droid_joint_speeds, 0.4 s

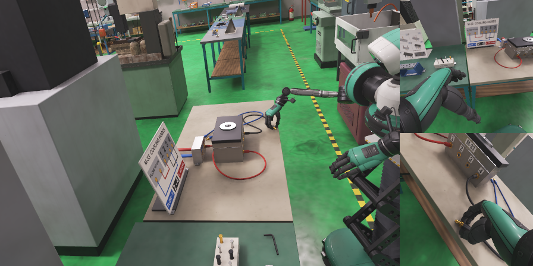R joints -23 52 42 90 82 -68 -37, 366 -574 15, -1 6 -100, 98 18 0, 18, tips 15 30 124, 24 62 126, 6 63 125, -10 40 66, -21 39 60. L joints 64 114 -47 137 116 -44 33, 369 251 261, -1 -51 -86, -100 3 -1, 96, tips 15 12 123, 21 -106 124, 4 -106 125, -13 -107 122, -28 -104 102. Torso joints 273. Base. Camera 868 1049 880, -3 -89 -45, -98 10 -14

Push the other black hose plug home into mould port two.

[0.00, 0.00, 0.00, 0.00, 0.00, 0.00, 0.00, 1.00, 0.001, 0.009, -0.003, -0.001, -0.009, -0.003, 0.000, -0.008, 0.000, 0.000, 0.000, 0.000, 0.000, 0.000, 0.000, 0.00, 0.00, 0.00, 0.00, 0.00, 0.00, 0.00, 0.00, 0.000, 0.000, 0.000, 0.000, 0.000, 0.000, 0.000, 0.000, 0.000, 0.000, 0.000, 0.000, 0.000, 0.000, 0.000, 0.000, 0.000, 0.000, 0.000]
